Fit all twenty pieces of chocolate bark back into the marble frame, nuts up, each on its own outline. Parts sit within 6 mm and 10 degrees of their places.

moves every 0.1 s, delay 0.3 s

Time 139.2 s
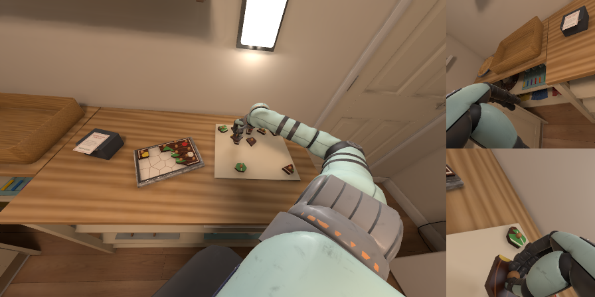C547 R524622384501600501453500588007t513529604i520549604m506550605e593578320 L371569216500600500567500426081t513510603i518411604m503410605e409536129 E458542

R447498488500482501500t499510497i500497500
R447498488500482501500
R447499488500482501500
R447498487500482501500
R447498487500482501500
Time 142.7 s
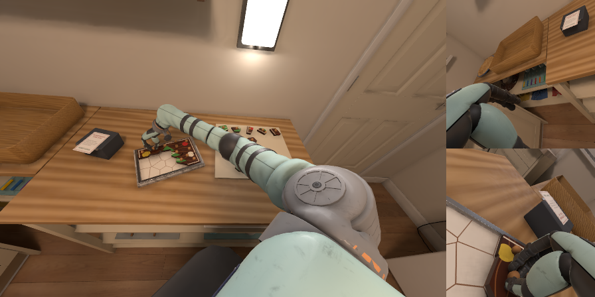C547 R433634364500600500400500493007t513530604i520549605m505549605e517587329 L371569215500600500567500426081t513510603i518411604m503410605e410537128 E458542

R497501503t499509497i499497499
hold
hold
hold
Rt500504499i500498500m500497499
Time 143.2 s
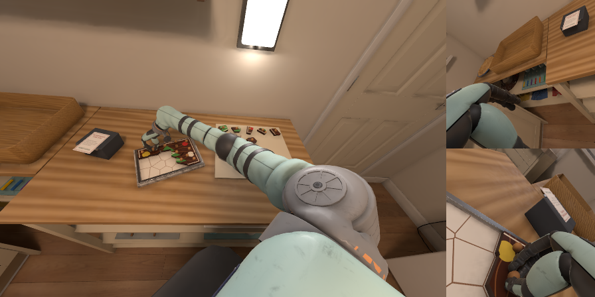C547 R432635365500600500400500493007t513530604i520549605m505549605e514586328 L371569215500600500567500426081t513510603i518411604m503410605e410537128 E458542

R501498500t501500500i501500500m500499500
Rt500499500i500501500m500501500
Rt500498500i500502500m500502500
Rt499498500i500503500m500503500
Rt500497500i500503500m500503500
Rt499493500i500506500m500506500
hold
Rt500496500
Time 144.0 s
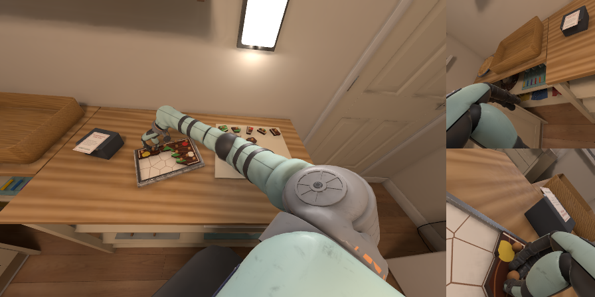C547 R432635365500600500400500493013t513527604i521552605m505553605e514586328 L371569215500600500567500426081t513510603i518411604m503410605e410537128 E458542

Ri500502500
R502496500
R502491500
R503485500
R505479500
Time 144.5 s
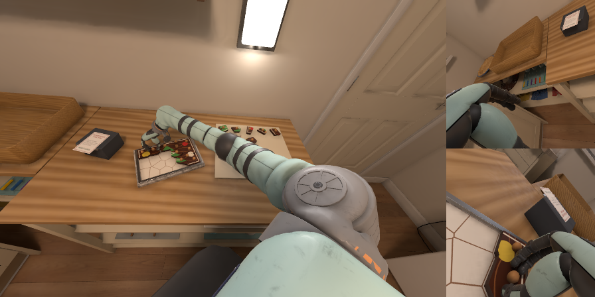C547 R432635365500600500400500493024t513521604i521557605m505557605e515586328 L371569215500600500567500426081t513510603i518411604m503410605e410537128 E458542

R511477502m501500500
R521478505499499500500
R532483508
R542489511
R548494513500499501500
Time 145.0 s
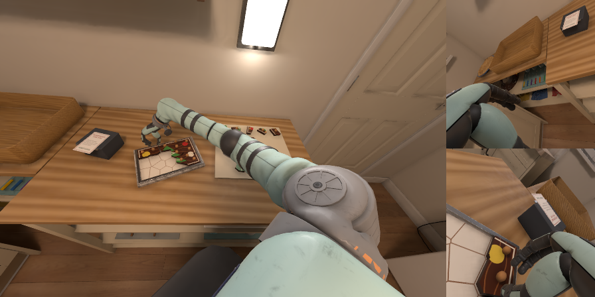C547 R437625367500600500400500493024t513521604i521557605m505557605e521584332 L371569215500600500567500426081t513510603i518411604m503410605e410537128 E458542

R551498514
R553499515499499500500
R553499514
R553499514499499499500
R553499514500499499500
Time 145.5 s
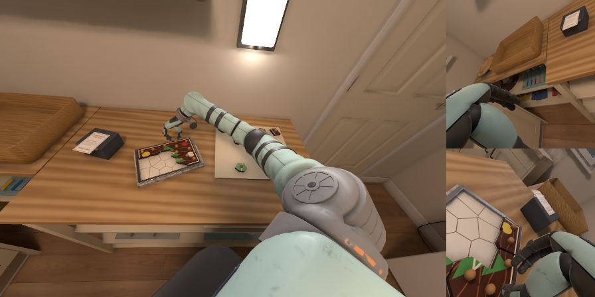C547 R462622374499600500400500491024t513521604i521557605m506557605e543586335 L371569215500600500567500425081t513510603i518411604m503410605e410537128 E458542

R553499514500499500500
R553499514
R553499515500499500500
R553499514500499499500
R552500514499499499500
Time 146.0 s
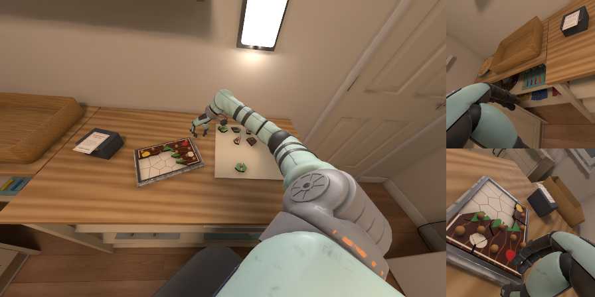C547 R490622381499600500401499490024t513521604i521557605m506557605e563584333 L371569215500600500567500425081t513510603i518411604m503410605e410537128 E458542

R552501514
R550502513500499500500
R547504512
R540508510500499499500
R531511507
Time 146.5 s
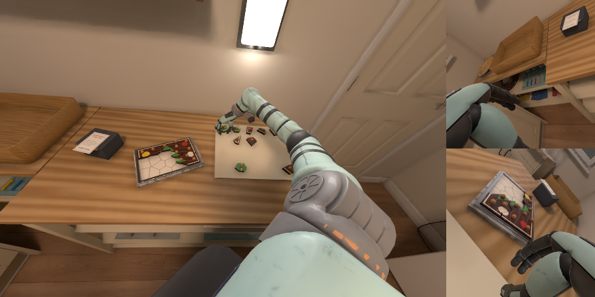C547 R519623389499600500401499488024t513521604i521557605m506557605e574580331 L371569215500600500567500425081t513510603i518411604m503410605e409537128 E458542

R520511505
R511510503
R505507501
hold
hold
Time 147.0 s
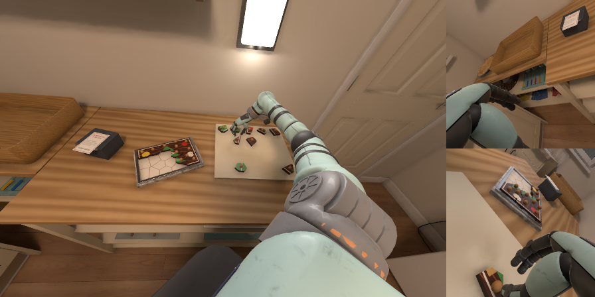C547 R533629394500600500401499487024t513521604i521557605m506557605e575580330 L371569216500600500567500426081t513510603i518411604m503410605e409536128 E458542

hold
hold
hold
R499498499
hold
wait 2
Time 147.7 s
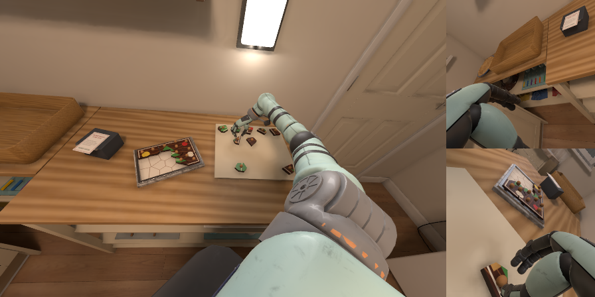C547 R534630394500600500401500487024t513521604i521557605m506557605e575581330 L371569216500600500567500426081t513510603i518411604m503410605e409536128 E458542

R501504498
R501509498
R500510498
R500509499
R500507499
R500504499
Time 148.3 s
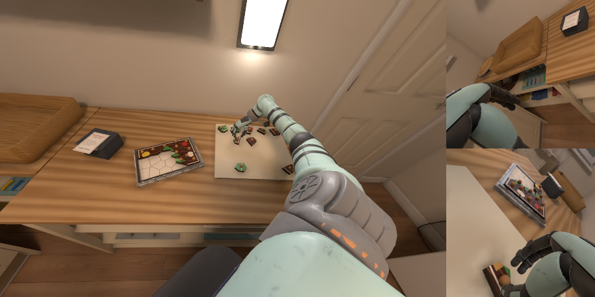C547 R534633393500600500401500487024t513521604i521557605m506557605e574582330 L371569216500600500567500426081t513510603i518411604m503410605e409536128 E458542

hold
hold
hold
Rt500505500i499496500m500495500
hold
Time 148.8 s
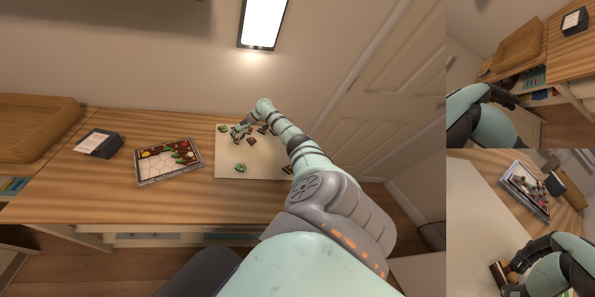C547 R534636393500600500401500487024t513521604i521557605m506557605e573583330 L371569216500600500567500426081t513510603i518411604m503410605e409536128 E458542

Rt500505500i500496500m500495500
Rt500504500i500496500m500494500
Rt500504500i500496500m500495500
Rt500504500i500496500
Rt500501499i500501500m499499499
Rt500505498i500499499m499497498
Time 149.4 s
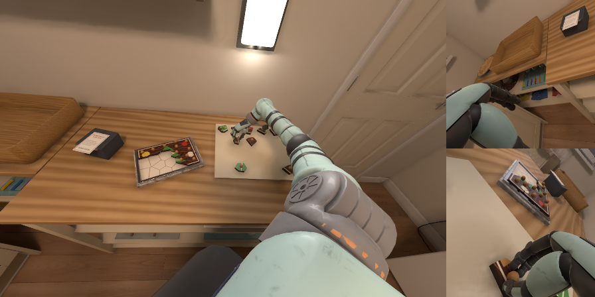C547 R534636393500600500401500487011t513527605i520551605m506550606e573583330 L371569216500600500567500426081t513510603i518411604m503410605e409536128 E458542

Rt500509497i499498499m499495498
Rt500510497i499496499m500494498
R500495499
R500490499
R500484499i500496499m500494497
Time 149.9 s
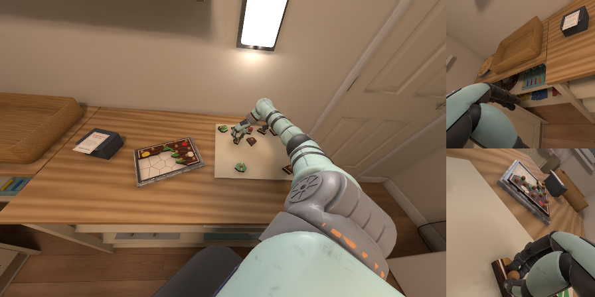C547 R534636393500600500401500487008t513529604i520550605m505549605e573583330 L371569216500600500567500426081t513510603i518411604m503410605e409536128 E458542

R498477499
R491475497500503500500
R481477495500506500500
R471482492500508501500
R463488488500511501500
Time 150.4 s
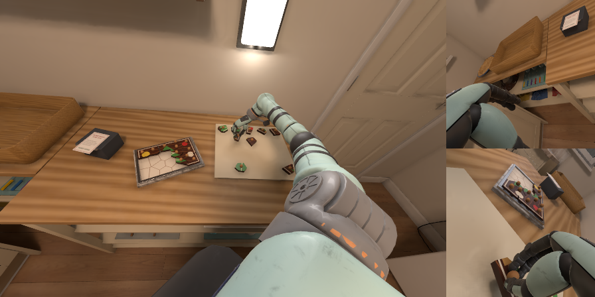C547 R532627393501600500401501489007t513529604i520549605m506549605e576580330 L371569215500600500567500426081t513510603i518411604m503410605e409536128 E458542

R458494485500513500500
R455496482500514501500
R455498479500514501500e495509498
R455498477500514501500e492510499
R456498475500514501500
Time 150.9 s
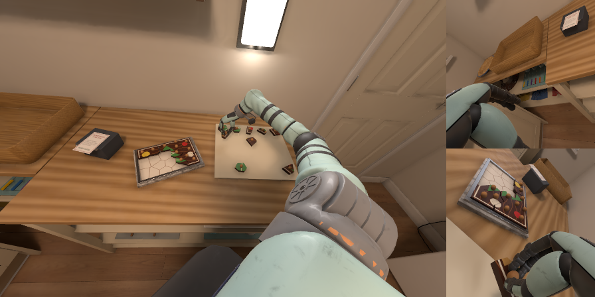C547 R511622387501600500401501510007t513529604i520549605m506549605e578581329 L371569216500600500567500426081t513510603i518411604m503410605e409536128 E458542

R458498472501514501500
R461498469500514501500
R463498467500514501500
R464499465500515501500e480514500
R465500463500515501500e476518499
